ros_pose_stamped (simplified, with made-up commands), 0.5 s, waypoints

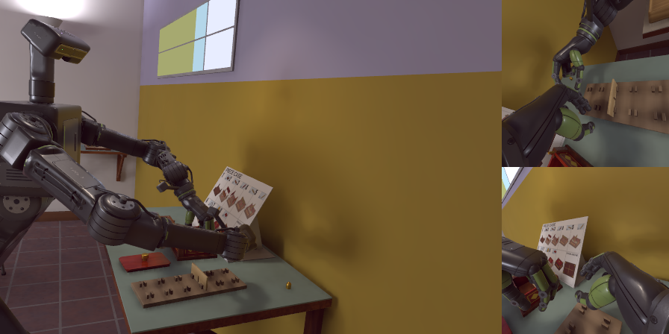R 584 -97 124, -24 77 -60, 79 51 34, 30, tips 15 25 124, 24 70 126, 6 70 126, -10 40 66, -22 39 60. L 489 -56 111, -1 -3 -100, -85 52 0, 21, tips 15 -28 125, 23 -64 125, 7 -65 125, -10 -41 66, -22 -39 60. Base. Camera 389 -1193 535, 21 97 -15, 98 -20 10
right_pose: {position: {x: 0.5841, y: -0.0969, z: 0.1239}, orientation: {x: -0.364, y: -0.815, z: -0.339, w: 0.296}}
right_gripper: {position: 0.0300}
right_thumb: {thumb_x: 0.0153, thumb_y: 0.0246, thumb_z: 0.1245}
right_index: {index_x: 0.0236, index_y: 0.0697, index_z: 0.1259}
right_middle: {middle_x: 0.0063, middle_y: 0.0695, middle_z: 0.1256}
right_ring: {ring_x: -0.0098, ring_y: 0.0403, ring_z: 0.0663}
right_little: {little_x: -0.0216, little_y: 0.0392, little_z: 0.0597}
left_pose: {position: {x: 0.4890, y: -0.0563, z: 0.1114}, orientation: {x: 0.488, y: -0.873, z: 0.009, w: 0.011}}
left_gripper: {position: 0.0213}
left_thumb: {thumb_x: 0.0147, thumb_y: -0.0285, thumb_z: 0.1246}
left_index: {index_x: 0.0232, index_y: -0.0643, index_z: 0.1250}
left_middle: {middle_x: 0.0066, middle_y: -0.0652, middle_z: 0.1251}
left_ring: {ring_x: -0.0096, ring_y: -0.0406, ring_z: 0.0656}
left_little: {little_x: -0.0216, little_y: -0.0388, little_z: 0.0596}
base: {forward: 0.0000, left: 0.0000, turn_left: 0.000}

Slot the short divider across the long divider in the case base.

right_pose: {position: {x: 0.5841, y: -0.0969, z: 0.1238}, orientation: {x: -0.364, y: -0.815, z: -0.339, w: 0.296}}
right_gripper: {position: 0.0302}
right_thumb: {thumb_x: 0.0154, thumb_y: 0.0244, thumb_z: 0.1245}
right_index: {index_x: 0.0240, index_y: 0.0695, index_z: 0.1257}
right_middle: {middle_x: 0.0062, middle_y: 0.0699, middle_z: 0.1254}
right_ring: {ring_x: -0.0099, ring_y: 0.0401, ring_z: 0.0657}
right_little: {little_x: -0.0214, little_y: 0.0393, little_z: 0.0597}
left_pose: {position: {x: 0.4892, y: -0.1014, z: 0.1078}, orientation: {x: 0.726, y: -0.684, z: 0.056, w: 0.048}}
left_gripper: {position: 0.0215}
left_thumb: {thumb_x: 0.0147, thumb_y: -0.0283, thumb_z: 0.1247}
left_index: {index_x: 0.0228, index_y: -0.0647, index_z: 0.1253}
left_middle: {middle_x: 0.0061, middle_y: -0.0648, middle_z: 0.1250}
left_ring: {ring_x: -0.0097, ring_y: -0.0406, ring_z: 0.0657}
left_little: {little_x: -0.0215, little_y: -0.0387, little_z: 0.0596}
base: {forward: 0.0000, left: 0.0001, turn_left: 0.000}
